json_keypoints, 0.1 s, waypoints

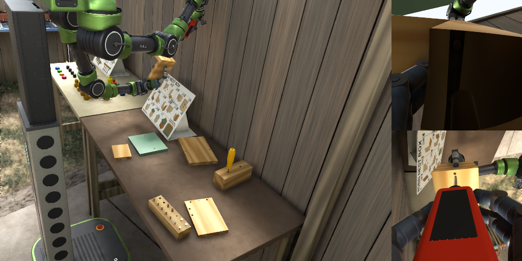R 657 158 1424, -32 33 -89, -93 -28 23, 35, tips 0 -27 144, 12 25 145, -12 25 146. L 586 232 1221, 33 -34 88, 18 -89 -41, 11, tips 0 12 144, 12 -16 146, -12 -16 146. Base. Camera -261 -1284 1781, 52 70 -48, 83 -54 11
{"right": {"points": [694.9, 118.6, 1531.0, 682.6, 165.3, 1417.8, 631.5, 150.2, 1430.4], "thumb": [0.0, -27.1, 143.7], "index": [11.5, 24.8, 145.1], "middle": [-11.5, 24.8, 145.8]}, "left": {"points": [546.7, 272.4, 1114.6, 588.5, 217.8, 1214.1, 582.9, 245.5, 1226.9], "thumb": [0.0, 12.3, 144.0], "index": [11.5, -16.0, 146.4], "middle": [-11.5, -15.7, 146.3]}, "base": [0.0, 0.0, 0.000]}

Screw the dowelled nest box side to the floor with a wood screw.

{"right": {"points": [694.4, 118.0, 1532.5, 675.4, 162.6, 1420.9, 638.1, 151.6, 1430.0], "thumb": [0.0, 14.9, 121.1], "index": [11.5, -7.3, 131.8], "middle": [-11.5, -8.3, 131.6]}, "left": {"points": [546.6, 273.2, 1116.0, 587.5, 223.4, 1217.7, 583.9, 241.2, 1226.0], "thumb": [0.0, -24.3, 116.6], "index": [11.5, 17.3, 127.8], "middle": [-11.5, 17.3, 127.9]}, "base": [-0.1, 0.1, 0.000]}
